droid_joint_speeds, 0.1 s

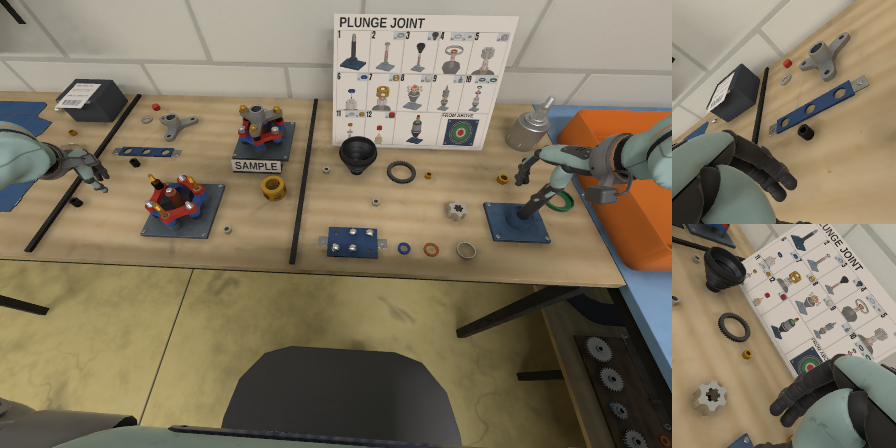R joints 66 100 -67 124 88 -47 44, 460 -321 163, 0 0 -100, 94 34 0, 25, tips 13 21 105, 18 58 106, 4 58 105. L joints 22 84 -23 89 73 -61 66, 501 558 79, 0 -1 -100, -87 -50 1, 28, tips 12 -19 104, 18 -60 106, 3 -60 106. Torso joints 233. Base. Camera 137 5 542, 52 4 -86, 6 -100 -1

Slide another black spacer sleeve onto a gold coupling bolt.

[0.00, 0.00, 0.00, 0.00, 0.00, 0.00, 0.00, 0.68, 0.000, 0.000, 0.000, 0.000, 0.000, 0.000, 0.000, 0.000, 0.000, 0.07, -0.10, 0.01, -0.84, 0.24, 0.22, -0.53, 0.65, 0.000, 0.000, 0.000, 0.000, 0.000, 0.000, 0.000, 0.000, 0.000, 0.000, 0.000, 0.000, 0.00]
